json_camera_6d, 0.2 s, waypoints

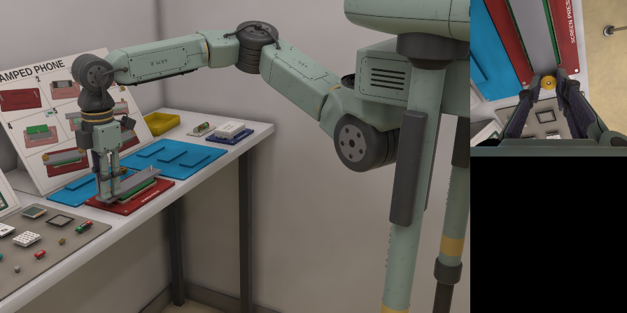R -276 64 1090, 1 93 37, 72 25 -65, 24. Base. Camera 1332, -2 -93 -37
{"arm": {"position": [-0.276, 0.064, 1.090], "rotation": [0.692, -0.277, 0.667, 0.722, 0.250, -0.645], "gripper": 0.024}, "base": [0.000, 0.000, 0.000]}

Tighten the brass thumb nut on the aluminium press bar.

{"arm": {"position": [-0.275, 0.064, 1.090], "rotation": [0.727, -0.265, 0.634, 0.687, 0.263, -0.678], "gripper": 0.020}, "base": [0.000, 0.000, 0.000]}
